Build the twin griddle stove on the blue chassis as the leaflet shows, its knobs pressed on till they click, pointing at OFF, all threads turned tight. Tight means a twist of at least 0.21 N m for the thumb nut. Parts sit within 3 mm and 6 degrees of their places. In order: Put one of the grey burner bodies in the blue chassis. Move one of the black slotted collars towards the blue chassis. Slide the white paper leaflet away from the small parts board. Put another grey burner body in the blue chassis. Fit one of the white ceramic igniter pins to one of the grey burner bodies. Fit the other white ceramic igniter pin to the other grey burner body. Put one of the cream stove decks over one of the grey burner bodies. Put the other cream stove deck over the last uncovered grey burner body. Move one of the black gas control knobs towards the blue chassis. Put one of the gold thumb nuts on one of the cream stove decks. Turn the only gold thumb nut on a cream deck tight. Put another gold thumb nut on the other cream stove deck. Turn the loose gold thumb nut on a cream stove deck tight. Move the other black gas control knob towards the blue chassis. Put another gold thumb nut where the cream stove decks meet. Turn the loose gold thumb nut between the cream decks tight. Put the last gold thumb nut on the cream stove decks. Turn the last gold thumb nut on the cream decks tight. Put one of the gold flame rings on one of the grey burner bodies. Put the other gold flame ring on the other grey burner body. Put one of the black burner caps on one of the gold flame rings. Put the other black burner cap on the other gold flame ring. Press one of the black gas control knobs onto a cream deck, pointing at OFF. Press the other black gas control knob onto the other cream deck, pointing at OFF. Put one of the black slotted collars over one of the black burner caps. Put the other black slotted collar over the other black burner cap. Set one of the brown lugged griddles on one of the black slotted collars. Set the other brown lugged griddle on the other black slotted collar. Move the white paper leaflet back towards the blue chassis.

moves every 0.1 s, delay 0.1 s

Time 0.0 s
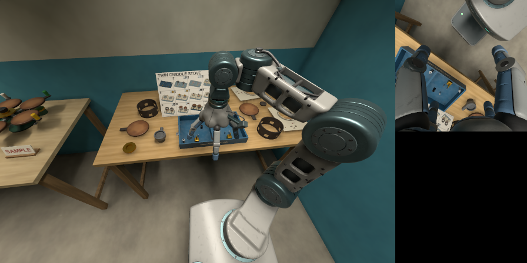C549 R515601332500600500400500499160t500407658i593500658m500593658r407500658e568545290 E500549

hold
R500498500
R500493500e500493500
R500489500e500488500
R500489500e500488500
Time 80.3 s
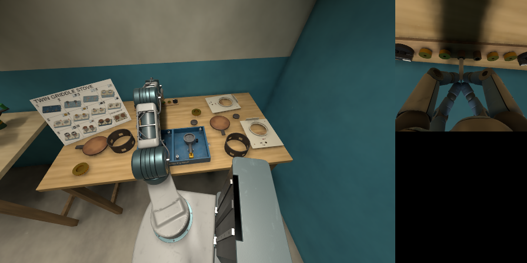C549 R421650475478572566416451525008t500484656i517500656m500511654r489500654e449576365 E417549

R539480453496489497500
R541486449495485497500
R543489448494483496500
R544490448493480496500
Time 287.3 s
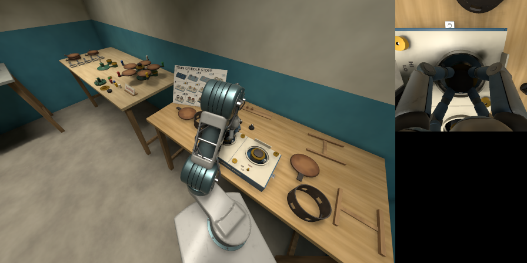C548 R545654385501600500600499509047t500467656i533500657m500533657r467500657e516553329 E481548

Rt500497500i503500500m500503500r497500500
R500497500t500496500i505500500m500505500r496500500
R501490501t500491500i508500500m500509500r491500500
R503481504t500493501r492500501
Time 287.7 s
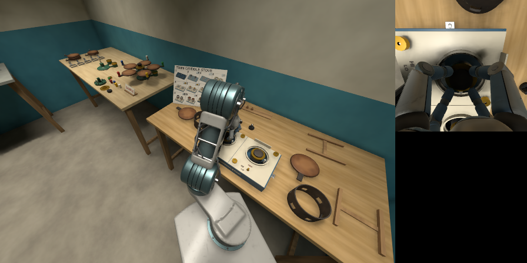C548 R545652385501600500600499509058t500461656i539500657m500538657r462500657e516552328 E481548

R512481516500498500500
R522488532500496501500
R531497544499494501500
R535502550499491500500
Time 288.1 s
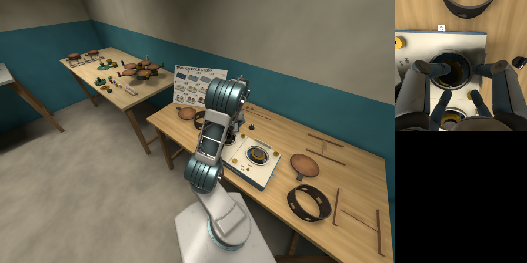C548 R553646397500600500599500514068t500457657i543500657m500543657r457500658e523555337 E481548

R536505551500488500500
R537508552501487501500
R537512551501487501500
R536515549501488500500
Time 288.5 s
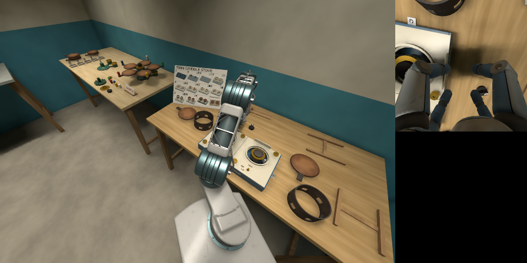C548 R568649418500600499595501531068t500457657i543500657m500544657r457500658e539569355 E481548

R530521543501491500500
R524526534501494500500
R515527522
R507525511502498500500
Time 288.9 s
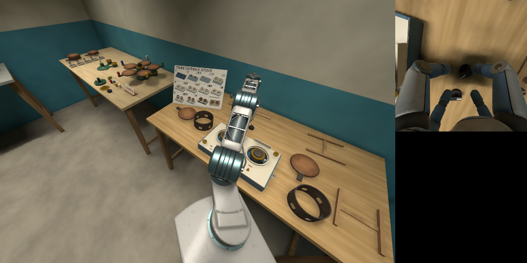C548 R578659433500600498592501540068t500457657i543500657m500544657r457500658e551586367 E481548

R502516504
hold
R500501500
hold
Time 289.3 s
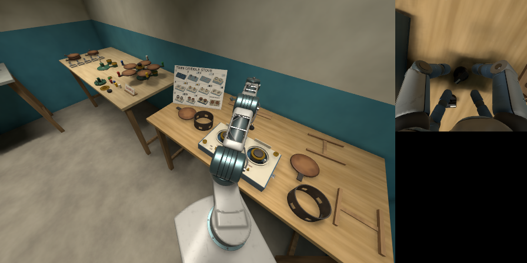C548 R579663434500600500591500541068t500457657i543500657m500544657r457500658e552588368 E481548

hold
R500507500500501500500t500509500i492500500m500491500r510500500
R499515500t500512500i489500500m500489500r512500500
R499515500t500512500i489500500m500489500r512500500
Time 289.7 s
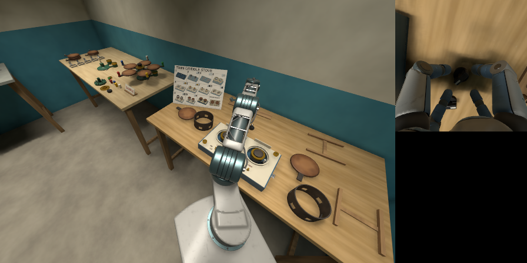C548 R579665434500600500591500541059t500462657i540500657m500540657r461500658e552588368 E481548

R500510500t500512500i489500500m500489500r513500500
R500504500t500512500i489500500m500489500r512500500
Rt500512500i489500500m500489500r513500500
Rt500505500i501500500m500489500r500500499
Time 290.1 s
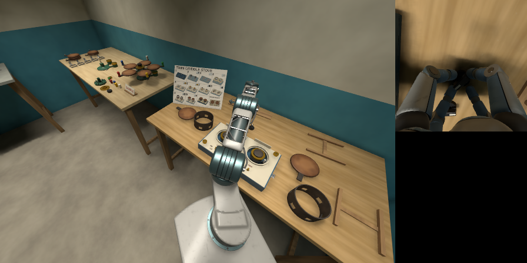C548 R579669434500600500591500540027t500479658i529500658m500525657r474500659e552590368 E481548

Rt500505500m500493500
R500502500m500495500
Rt500502499i495500498m500498499r506500498
Rt500506496i484500494m500490494r517500494
